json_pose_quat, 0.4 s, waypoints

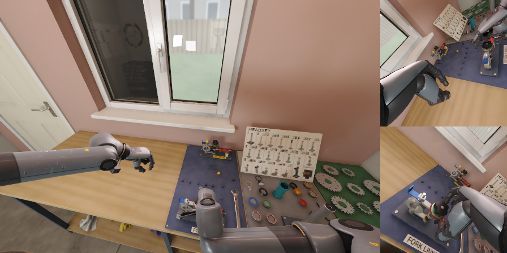R 395 -2 118, 1 0 -100, 100 -2 1, 27, tips 18 19 107, 27 80 110, 6 44 75, -13 40 67. L 469 268 231, 0 -1 -100, -73 68 -1, 3, tips 17 -32 123, 25 -60 125, 6 -44 75, -13 -40 66. Base. Camera 138 14 728, 81 12 -58, 15 -99 0
{"right": {"position": [0.395, -0.002, 0.118], "rotation": [0.001, 0.713, 0.701, 0.004], "gripper": 0.027, "thumb": [0.018, 0.019, 0.107], "index": [0.027, 0.080, 0.110], "middle": [0.006, 0.044, 0.075], "ring": [-0.013, 0.040, 0.067]}, "left": {"position": [0.469, 0.268, 0.231], "rotation": [0.000, 0.399, -0.917, 0.005], "gripper": 0.003, "thumb": [0.017, -0.032, 0.123], "index": [0.025, -0.060, 0.125], "middle": [0.006, -0.044, 0.075], "ring": [-0.013, -0.040, 0.066]}, "base": [0.000, 0.000, 0.000]}

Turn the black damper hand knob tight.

{"right": {"position": [0.417, 0.006, 0.118], "rotation": [0.001, 0.713, 0.701, 0.003], "gripper": 0.023, "index": [0.026, 0.074, 0.110]}, "left": {"position": [0.468, 0.267, 0.232], "gripper": 0.004, "thumb": [0.017, -0.033, 0.123]}, "base": [0.000, 0.000, -0.003]}
